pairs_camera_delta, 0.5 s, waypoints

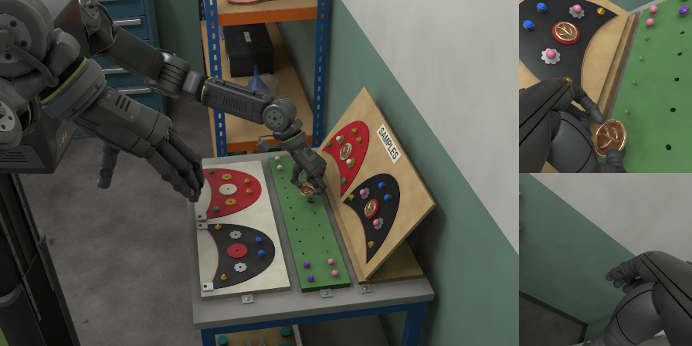R -118 9 620, 2 80 60, 100 1 -5, 81, tips 13 -10 103, 18 89 104, 3 90 105, -11 90 102, -24 88 86. L 118 45 1406, 0 81 58, -80 -35 49, 20, tips 14 -17 91, 14 -60 92, 6 -38 53, -8 -34 49, -18 -34 44. Base. Camera 923, -2 -80 -60

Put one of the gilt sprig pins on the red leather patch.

R: position x=+0 y=+0 z=+0 | L: position x=-89 y=+50 z=-71 rotation rx=-0.1 ry=+0.0 rz=+0.1 grip=-15 thumb thumb_x=+0 thumb_y=-3 thumb_z=-2 index index_x=+1 index_y=+6 index_z=-2 middle middle_x=+0 middle_y=+0 middle_z=+0 ring ring_x=+0 ring_y=+0 ring_z=-1 little little_x=+0 little_y=-1 little_z=-1 | base forward=+0 left=+0 turn_left=+0.0
